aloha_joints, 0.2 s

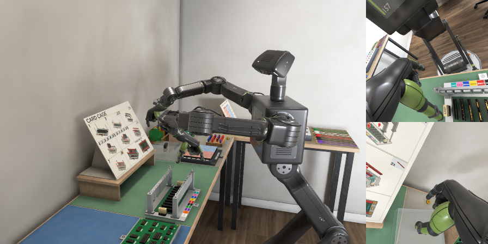R joints 112 53 -117 86 -113 68 -107, 600 -386 206, 1 -3 -100, 83 -56 3, 38, tips 15 10 124, 15 83 125, 7 43 75, -10 40 66, -21 39 59. L joints 98 10 -105 77 137 -90 -109, 390 0 157, -1 0 -100, 99 17 -1, 72, tips 15 12 123, 15 -106 124, 6 -43 74, -9 -40 66, -21 -39 59. Torso joints 407. Base. Camera 408 1360 702, 1 -97 -26, -100 -2 2
[1.717, 0.172, -1.836, 1.341, 2.397, -1.574, -1.904, 0.75, 0.015, 0.012, 0.123, 0.015, -0.106, 0.124, 0.006, -0.043, 0.074, -0.009, -0.040, 0.066, -0.021, -0.039, 0.059, 1.959, 0.917, -2.044, 1.497, -1.979, 1.186, -1.865, 0.40, 0.015, 0.010, 0.124, 0.015, 0.083, 0.125, 0.007, 0.043, 0.075, -0.010, 0.040, 0.066, -0.021, 0.039, 0.059, 0.407, 0.000, 0.000, 0.000]

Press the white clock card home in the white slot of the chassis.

[1.716, 0.170, -1.835, 1.336, 2.398, -1.576, -1.905, 0.75, 0.015, 0.012, 0.123, 0.016, -0.105, 0.123, 0.006, -0.043, 0.074, -0.009, -0.040, 0.067, -0.021, -0.038, 0.059, 1.958, 0.917, -2.043, 1.495, -1.978, 1.183, -1.867, 0.40, 0.015, 0.011, 0.124, 0.015, 0.083, 0.125, 0.007, 0.043, 0.075, -0.011, 0.040, 0.066, -0.021, 0.039, 0.059, 0.407, -0.006, -0.035, -0.002]
